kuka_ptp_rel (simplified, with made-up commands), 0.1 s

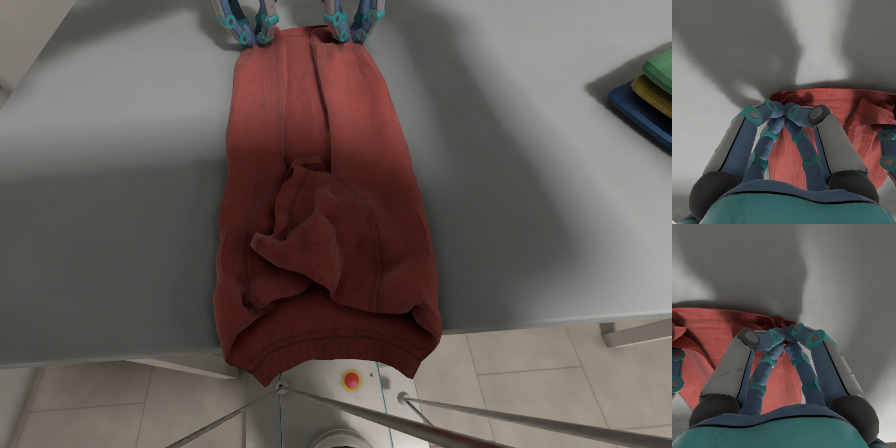R joints 81 17 -92 51 -86 69 6, 552 -85 15, 1 -1 -100, -73 -69 0, 3, tips 0 -7 123, 8 0 124, 0 9 122, -8 0 122. L joints 76 7 -75 39 -102 75 -1, 561 39 16, 4 -1 -100, 67 -74 3, 2, tips 0 8 123, 8 0 124, 0 -7 124, -9 0 122. Torso joints 461. Base. Head -8 60. Camera 142 -9 236, 49 -7 -87, -14 -99 0

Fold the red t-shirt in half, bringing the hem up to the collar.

R: PTP_REL {A1 0.33, A2 1.33, A3 -0.12, A4 2.86, A5 -0.52, A6 -0.69, A7 1.68}
R: GRIP(0.0)
L: PTP_REL {A1 -0.13, A2 1.60, A3 -0.29, A4 3.65, A5 -0.61, A6 -0.03, A7 2.21}
L: GRIP(0.0)
